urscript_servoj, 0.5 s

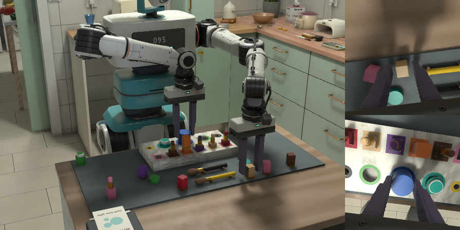R joints 105 13 -105 105 -78 75 -91, 373 0 73, 0 0 -100, -1 -100 0, 43. L joints 89 6 -96 40 94 -85 34, 622 108 38, 0 -1 -100, 1 -100 1, 41. Torso joints 306. Base. Camera 1631 -549 698, -86 35 -38, 38 93 -1
servoj([1.8392, 0.2190, -1.8412, 1.8283, -1.3606, 1.3077, -1.5840]) # right
rq_move(170) # right
servoj([1.5484, 0.1114, -1.6759, 0.6918, 1.6430, -1.4809, 0.5922]) # left
rq_move(174) # left
set_torso([0.306])
set_base([0.000, 0.000, 0.0000])

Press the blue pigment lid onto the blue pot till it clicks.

servoj([1.8199, 0.2140, -1.8562, 1.8269, -1.3840, 1.2925, -1.5781]) # right
rq_move(198) # right
servoj([1.5472, 0.1104, -1.6761, 0.6915, 1.6423, -1.4799, 0.5929]) # left
set_base([0.000, 0.000, -0.0001])
